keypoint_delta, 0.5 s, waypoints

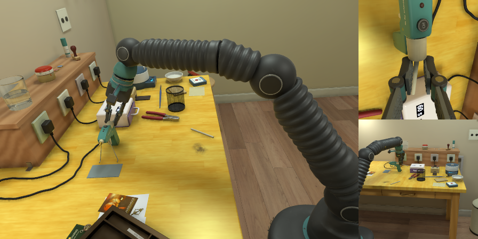R -254 397 680, -42 91 -2, -91 -42 2, 14. Camera 489, -4 52 85, 100 8 0

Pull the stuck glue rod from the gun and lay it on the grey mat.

R500500499488494501513506500
